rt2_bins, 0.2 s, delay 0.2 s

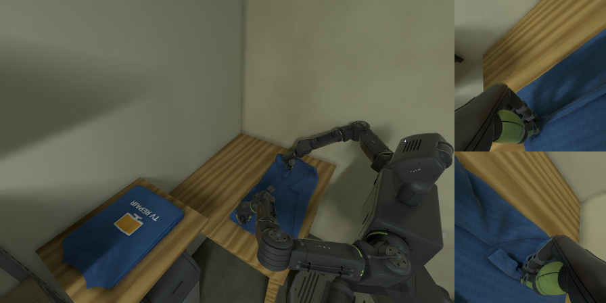R 498 -326 839, -20 -18 -96, 97 -16 -17, 0, tips 16 40 125, 22 52 126, 8 50 127, -13 47 122, -27 49 109. L 539 129 831, -8 1 -100, -100 0 8, 0, tips 15 -40 125, 21 -52 126, 2 -49 126, -13 -47 121, -28 -49 109. Base. Camera 230 714 1745, 46 -65 -60, -83 -56 -2

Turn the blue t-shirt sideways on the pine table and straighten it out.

0 128 128 128 128 128 128 255 128 128 128 128 128 128 128 128 128 128 128 128 128 128 128 125 129 127 128 130 128 255 128 128 128 128 128 128 128 128 128 128 128 128 128 128 128 128 128 128
